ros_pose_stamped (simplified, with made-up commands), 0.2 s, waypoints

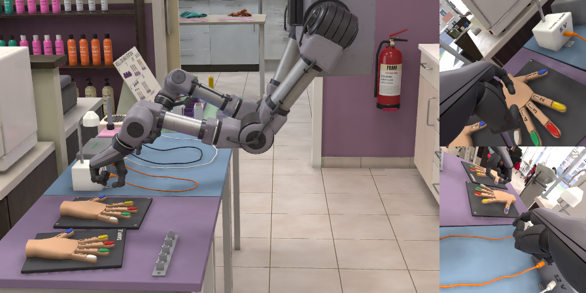R 536 -134 107, 2 12 -99, 75 66 10, 0, tips 27 83 88, 26 110 121, 5 40 64, -11 38 59, -27 36 55. L 634 154 90, 2 -1 -100, -94 34 -2, 10, tips 16 -29 109, 22 -64 110, 5 -44 74, -11 -40 66, -27 -38 60. Base. Camera 346 1871 739, -1 -95 -30, -100 2 -2
right_pose: {position: {x: 0.5359, y: -0.1340, z: 0.1066}, orientation: {x: -0.410, y: -0.910, z: -0.060, w: 0.017}}
right_gripper: {position: 0.0000}
right_thumb: {thumb_x: 0.0269, thumb_y: 0.0835, thumb_z: 0.0877}
right_index: {index_x: 0.0264, index_y: 0.1100, index_z: 0.1211}
right_middle: {middle_x: 0.0050, middle_y: 0.0400, middle_z: 0.0637}
right_ring: {ring_x: -0.0112, ring_y: 0.0375, ring_z: 0.0591}
right_little: {little_x: -0.0268, little_y: 0.0361, little_z: 0.0547}
left_pose: {position: {x: 0.6345, y: 0.1535, z: 0.0897}, orientation: {x: -0.572, y: 0.820, z: -0.009, w: 0.004}}
left_gripper: {position: 0.0097}
left_thumb: {thumb_x: 0.0155, thumb_y: -0.0292, thumb_z: 0.1086}
left_index: {index_x: 0.0224, index_y: -0.0640, index_z: 0.1100}
left_middle: {middle_x: 0.0050, middle_y: -0.0437, middle_z: 0.0744}
left_ring: {ring_x: -0.0113, ring_y: -0.0403, ring_z: 0.0656}
left_little: {little_x: -0.0271, little_y: -0.0378, little_z: 0.0597}
base: {forward: 0.0000, left: 0.0000, turn_left: 0.000}

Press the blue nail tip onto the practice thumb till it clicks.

right_pose: {position: {x: 0.5086, y: -0.1593, z: 0.1183}, orientation: {x: -0.429, y: -0.902, z: -0.056, w: 0.018}}
right_thumb: {thumb_x: 0.0268, thumb_y: 0.0836, thumb_z: 0.0874}
right_index: {index_x: 0.0266, index_y: 0.1106, index_z: 0.1213}
right_middle: {middle_x: 0.0050, middle_y: 0.0397, middle_z: 0.0644}
right_ring: {ring_x: -0.0115, ring_y: 0.0375, ring_z: 0.0590}
right_little: {little_x: -0.0265, little_y: 0.0361, little_z: 0.0547}
left_pose: {position: {x: 0.6099, y: 0.1971, z: 0.0995}, orientation: {x: -0.597, y: 0.802, z: -0.006, w: 0.002}}
left_gripper: {position: 0.0098}
left_thumb: {thumb_x: 0.0154, thumb_y: -0.0288, thumb_z: 0.1088}
left_index: {index_x: 0.0228, index_y: -0.0640, index_z: 0.1100}
left_middle: {middle_x: 0.0050, middle_y: -0.0438, middle_z: 0.0738}
left_ring: {ring_x: -0.0115, ring_y: -0.0405, ring_z: 0.0655}
left_little: {little_x: -0.0272, little_y: -0.0378, little_z: 0.0594}
base: {forward: 0.0000, left: -0.0001, turn_left: 0.000}
